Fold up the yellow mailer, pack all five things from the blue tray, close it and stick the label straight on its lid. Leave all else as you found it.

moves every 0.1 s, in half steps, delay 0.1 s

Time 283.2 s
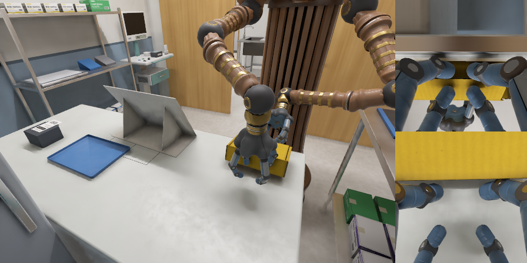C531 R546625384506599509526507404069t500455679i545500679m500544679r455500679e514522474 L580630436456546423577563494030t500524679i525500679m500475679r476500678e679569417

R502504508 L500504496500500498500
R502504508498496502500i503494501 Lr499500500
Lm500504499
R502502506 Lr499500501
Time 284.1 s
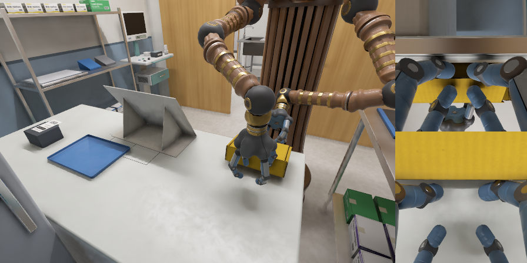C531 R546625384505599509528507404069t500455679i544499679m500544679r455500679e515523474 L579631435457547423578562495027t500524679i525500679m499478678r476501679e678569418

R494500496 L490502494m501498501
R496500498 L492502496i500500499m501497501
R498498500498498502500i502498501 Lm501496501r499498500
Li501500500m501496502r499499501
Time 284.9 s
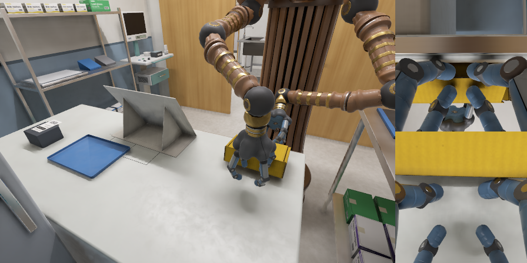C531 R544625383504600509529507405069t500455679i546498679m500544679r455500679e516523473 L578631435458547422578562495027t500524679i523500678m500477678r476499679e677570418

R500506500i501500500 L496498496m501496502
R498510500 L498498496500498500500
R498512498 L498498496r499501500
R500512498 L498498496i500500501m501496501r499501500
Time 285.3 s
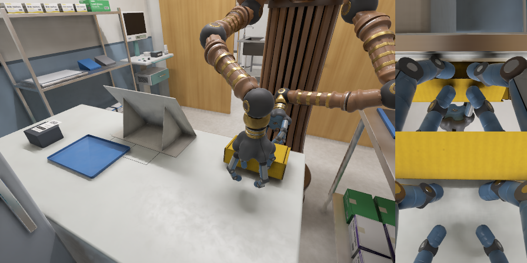C531 R544627382504600509529507405069t500455679i545500679m500544679r455500679e517524473 L578630434458547422578562496029t500524679i526500679m500475679r475499679e677570418

R500512498i501499500 L498496496i499500500
R500512500 L498496496
R500512500 L498496496m501497502r500501500
R500508500
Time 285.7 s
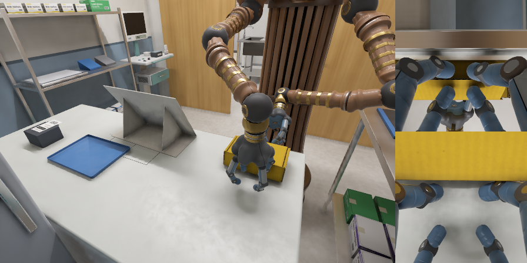C531 R543630381504599509529507405069t500455679i544501679m500544679r455500679e519526472 L577629434458547422578562496030t500524679i525500679m500474679r475499679e677570418

Lm501498502
Ri503498501
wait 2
R502502504 L498500498t500496500i495500500m500504500r504500500
Lt500491500i489500500m500510500r510500500
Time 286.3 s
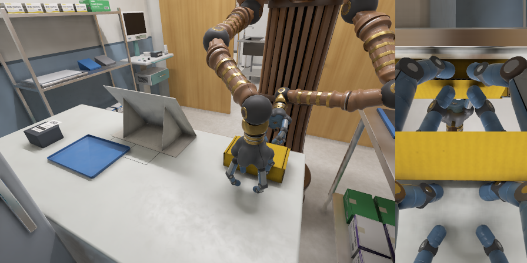C531 R543631380505599509529507405069t500455679i545500679m500544679r455500679e520527472 L577629434458547422578563496030t500524679i525500679m500475679r475500679e677569418

L498502496t500497498i494500497m500506497r506500497
L498502496500498498500t500487493i480500488m500522488r521500489
L500502496t500477485i466500476m500538474r534500476
L500502496t500471481i461500470m500542468r539500470
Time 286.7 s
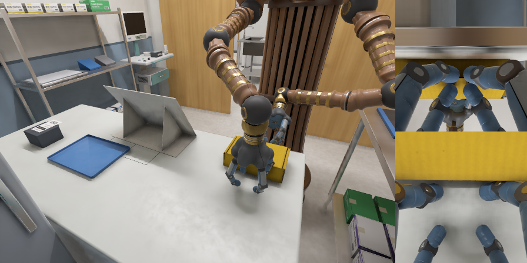C531 R543631380505599509529507405069t500455679i545500679m500544679r455500679e520527472 L577629433458547422578562496015t500517676i515500676m500482677r485500676e677569418

L498500496500498500500t500478486i470499478m500532477r530499478
Ri501498500 L498498498t500485490i479500484m500524483r522500484
L500480500t500505504i507501506m500494505r493500506
L500462500m500494505r493501506
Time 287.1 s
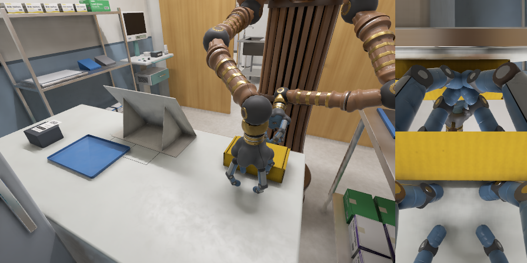C531 R543631380505599509529507405069t500455679i545500679m500544679r455500679e520527472 L576629433459547422578562497002t500512675i508501673m500490674r492501673e677570418

L500452498t500508503i509501505m500493504r491501505e498482488
L498452496t500500498i502500499m500501498r500500498e496480486
L496452492t500498498i501499499r503500497e500480488
L494452488500500500500t500496498e504480488
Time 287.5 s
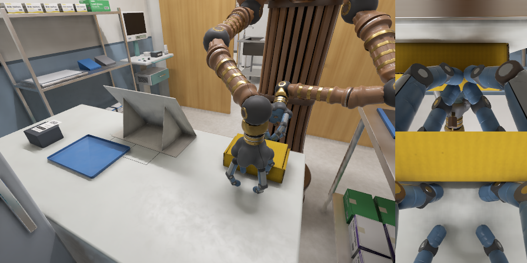C531 R543631380505599509529507405069t500455679i544501679m500544679r455500679e520527472 L577620433459548422578562497015t500519678i512503675m500484678r485502678e677567416

Ri503497500 L491458480502498498500t500496499i500498501m500502499r503499499e506480486
L487470474504498498500i499499501m500503499r503499499
Ri504495500 L483492467506500498500t500495498i498499500m500504498r504499498
L481512461510500496500t500495497i497499499m500506497r505499497
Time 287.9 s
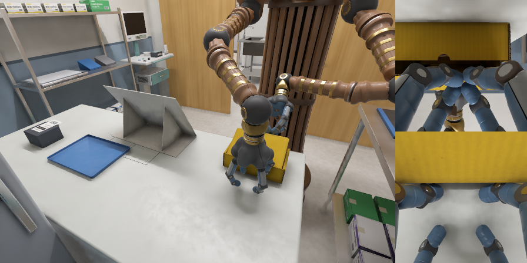C531 R543631380505599509528507404069t500455679i543502678m500544679r455500679e520527472 L575612431460551423579561499010t500516677i510501674m500487675r489501675e678563414

Ri505495501 L481520459518500489500t500494497i496498499m500507497r506499497
Ri505495501 L481514463522500487500i495499498m500508497r507499497
Ri505494501 L487506474516500492500t500493496i494498497m500508496r507499496
Ri505494501 Lt500493496i493498496m500508495r508499495
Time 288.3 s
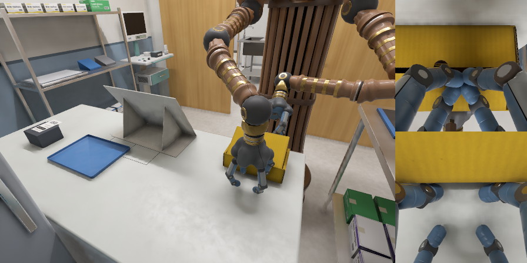C531 R543631380505599509528507404069t500455679i544501678m500544679r455500679e520527472 L571616423464562430583555506006t500515677i509502674m500489675r491501675e681562413

Ri505494501 Lt500492496i492498496m500509495r509498495
Ri505495501 Li491498494m499510494r510498494
Lt500504502i508498504m499493504r493499504
R500498504500500500500 L500498502t500501502i506498504m499496504r494499504
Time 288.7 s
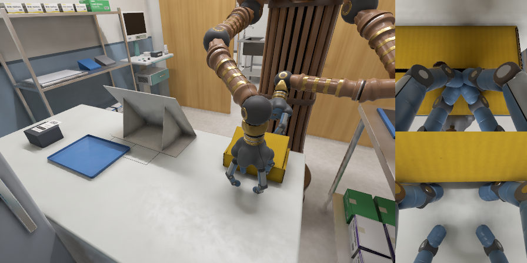C531 R543631380505599509528507404069t500455679i545500679m500544679r455500679e520527472 L571616422465564432584554507005t500514677i509502674m501489675r491501675e681561412

Lt500490495i489498494m499511494r511499493
Lt500477485i470499478m499528479r529499478
R502498504 Lt500471479i460500467m499537468r539499467
Ri502498500 Lt500474481i463499470m499535471r536499470
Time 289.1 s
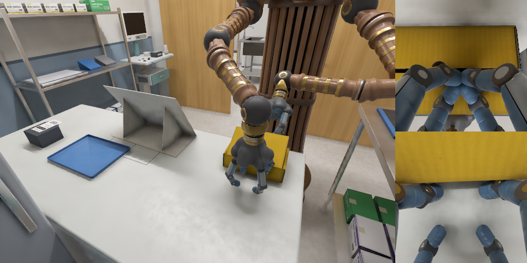C531 R543631380505599509527508404069t500455679i546498679m500544679r455500679e521527472 L571616422465564432584554507002t500512676i510501675m501490675r491501675e681561412

Lt500477482i466500472m500532473r533500472
Lt500482487i474500480m501525481r526501480
Ri501499500 L500500498t500504503i506501504m501493505r493501505
R504498506498496498500 L500500496t500505502i505501502m501493503r494501503
R506498506i501499500 Lt500504501m502494502
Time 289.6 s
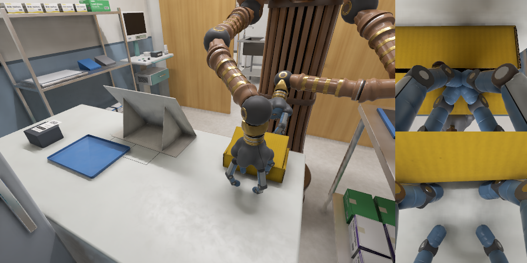C531 R543631380505599509528508404069t500455679i546498679m500544679r455500679e521527471 L571616422465564432584554507002t500512676i510502675m501491674r491501675e681561412

Ri501499500 Lt500501499i500501500m501497501r497501501
R502498506500498500500 Lt500493495i489500493m500508495r508500495
Ri502499501 Lt500482489i474499482m499523485r522500484
Lt500477485i468499475m499529478r529500477
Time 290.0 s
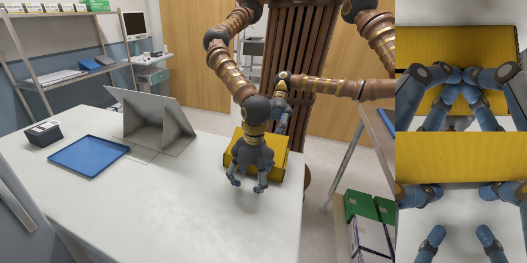C531 R543631380505599509529507405069t500455679i545500679m500544679r455500679e520527472 L571616422465564432584554507008t500515677i513503677m503488675r490502675e681561412

Ri502498501 Lt500484490i478499484m499520486r519500486
R502500504 Lt500491494i486499491m499511493r511500493
Lt500498498i495500497m499502498r502500498
Lt500504501i504500502m498494503r493499503
Lm498494503
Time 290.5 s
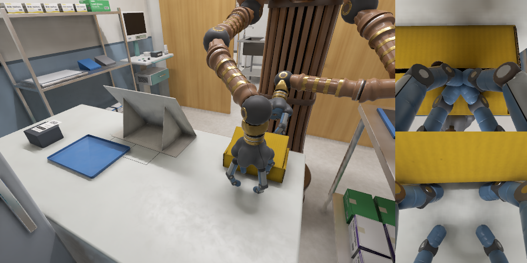C531 R543631380505599509529507405069t500455679i545500679m500544679r455500679e520527472 L571616422465564432584554507004t500514676i510503675m502491674r492502674e681561412

Lr495500503
Lt500499500i499500500m499498502r498500502
Ri501498500 Lt500486492i481499488m499515490r515499490
Lt500475484i467499474m499529477r529499477
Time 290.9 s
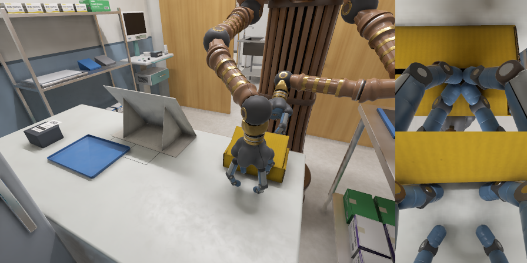C531 R543631380505599509529507405069t500455679i545500679m500544679r455500679e520527472 L571616422465564432584554507009t500517677i513503676m501488675r489501675e681561412

Lt500474481i464499469m499532472r533499471
Lt500481487i473499479m498524481r524500481
Lt500488492i481499487m498516489r516500489
Lt500494496i489499493m497508495r508501495
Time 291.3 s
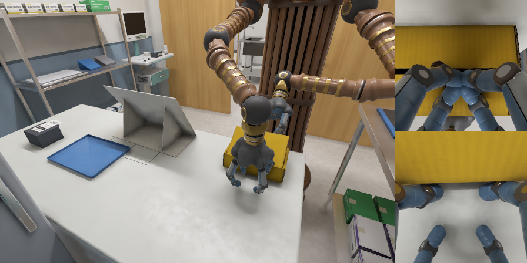C531 R543631380505599509529507405069t500455679i545500679m500544679r455500679e520527472 L571616422465564432584554507002t500512675i509502674m501491672r492501672e681561412

Ri501498499 Lt500499499i497498498m498500500r500501500
Lt500504502i505498503m498492504r492501504
hold
Lt500503501i504499502r494501503
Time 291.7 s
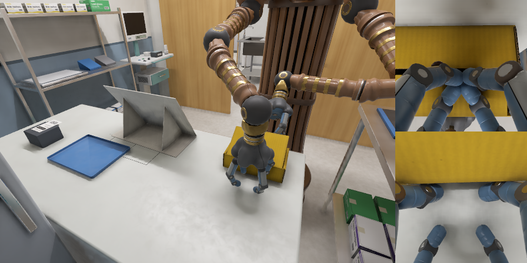C531 R543631380505599509529507405069t500455679i544500678m500544679r455500679e520527472 L571616422465564432584554507006t500515676i511502675m501489673r490502674e681561412

Ri503498501 Lt500494497i493500495m499503498r504501497
Lt500482489i475500482m500520486r521500485
Lt500472480i463500468m500534472r535499471
Lt500479485i471499477m500526480r528499479
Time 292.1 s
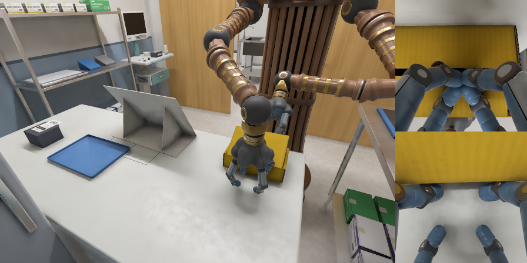C531 R543631380505599509529507405069t500455679i544500678m500544679r455500679e520527472 L571616422465564432584554507003t500513675i509501674m500490672r491502672e681561412

Lt500486491i480500486m499518488r519499487
Lt500492495i488500492m499510494r511499493
Ri503498501 L498508502500498500500t500498499i496501498m499502500r503498499
L494520504500494500500t500503502i504501503m500493504r494499504
L494528508500494500500t500504502i506501503m500492505r493499504
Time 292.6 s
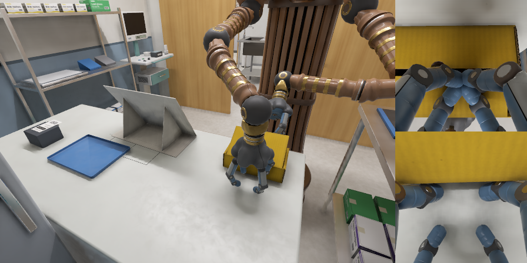C531 R543631380505599509529507405069t500455679i545500679m500544679r455500679e520527472 L571617422465564432584554508003t500513675i509502674m500490672r491502673e681562413

R502498506 L496528508t500501500i502500501m500495503r497499502
R502478504498496500500 L498522504t500488493i485500490m500515491r516499490
R502448502498494500500i502498501 Lt500475484i468499476m500531477r533499476
R504424506500492500500 Lt500474483i466499472m500534473r536500472
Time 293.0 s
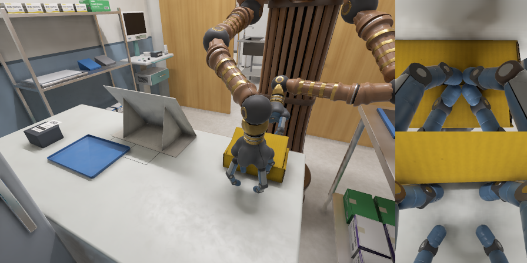C531 R543630380505599509529507405069t500455679i545500679m500544679r455500679e520526472 L570621424467564431584554510010t500516677i512502676m500486675r486501675e679565415

R504416514500492500500i501499500e480452501 Li466499472m501535472r536501471
R513424528i498501499 Lt500477483i465500472m501536471r537501470
R519434547 Li465500472
R528454563496500502500 Lt500481486i469499476m501532475r533502474
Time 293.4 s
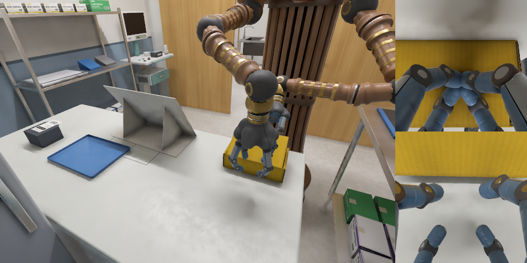C531 R544614382504600508534506406069t500455679i547498680m500544679r455500679e512516475 L570621424467564431584554510002t500510674i509501673m499488675r489499675e679565415

R532470571492500504500i499501500e447466538 Lt500486490i477499483m501525482r526502481
R534486575490500504500e451472540 Lt500492494i484498490m502517488r518502488
R530496567490500502500e461484533 Lt500498498i493498496m502509494r510503494
R522512549 Lt500504501i502498501m502500499r501503499
